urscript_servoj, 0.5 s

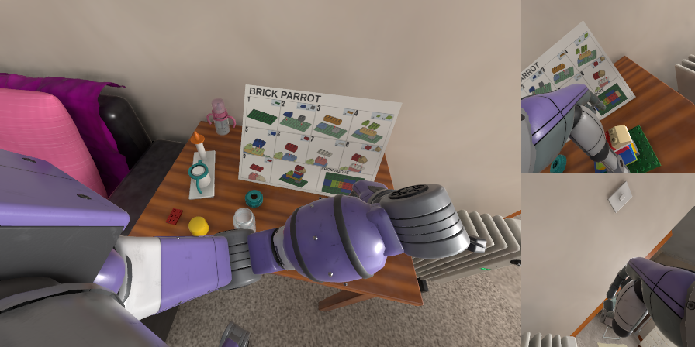R joints 54 53 -29 74 -1 -24 53, 662 -497 162, 56 -28 -78, 78 -12 61, 0, tips 18 38 106, 19 56 108, 6 43 74, -10 40 66. L joints 50 -7 -52 109 -20 -115 58, 429 -66 139, 0 0 -100, -96 -28 0, 71, tips 15 12 123, 15 -104 124, 6 -44 74, -10 -40 66. Torso joints 454. Base. Head 29 52. Camera 142 36 554, 54 30 -78, 48 -88 0
servoj([0.9357, 0.9310, -0.5139, 1.2838, -0.0097, -0.4181, 0.9264]) # right
rq_move(255) # right
set_thumb([0.018, 0.038, 0.106]) # right
set_index([0.019, 0.056, 0.108]) # right
set_middle([0.006, 0.043, 0.074]) # right
set_ring([-0.010, 0.040, 0.066]) # right
servoj([0.8662, -0.1277, -0.9020, 1.8970, -0.3454, -2.0094, 1.0050]) # left
rq_move(67) # left
set_thumb([0.015, 0.012, 0.123]) # left
set_index([0.015, -0.104, 0.124]) # left
set_middle([0.006, -0.044, 0.074]) # left
set_ring([-0.010, -0.040, 0.066]) # left
set_torso([0.454])
set_base([0.000, 0.000, 0.0000])
set_head([0.4999, 0.9009])

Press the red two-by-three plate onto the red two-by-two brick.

servoj([0.9352, 0.9284, -0.5141, 1.2835, -0.0124, -0.4196, 0.9261]) # right
set_thumb([0.018, 0.038, 0.107]) # right
set_middle([0.006, 0.043, 0.075]) # right
servoj([0.7515, -0.2308, -0.7594, 1.9991, -0.5837, -2.0131, 0.8276]) # left
rq_move(132) # left
set_thumb([0.015, -0.007, 0.119]) # left
set_index([0.015, -0.088, 0.122]) # left
set_ring([-0.010, -0.040, 0.065]) # left
set_base([0.000, 0.000, 0.0002])
